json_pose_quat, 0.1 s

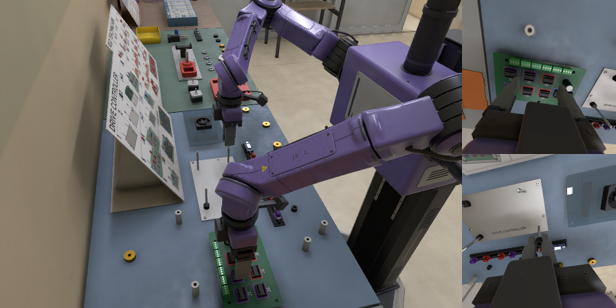R 446 -186 94, 1 0 -100, -10 -100 0, 15. L 545 172 66, 0 0 -100, -10 -99 0, 78. Base. Camera 707 562 696, -26 -72 -64, -95 32 3
{"right": {"position": [0.446, -0.186, 0.094], "rotation": [0.000, -0.999, 0.050, -0.003], "gripper": 0.015}, "left": {"position": [0.545, 0.172, 0.066], "rotation": [0.002, 0.999, -0.051, 0.000], "gripper": 0.078}, "base": [0.000, 0.000, 0.000]}

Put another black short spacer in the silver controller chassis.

{"right": {"position": [0.445, -0.186, 0.087], "gripper": 0.000}}
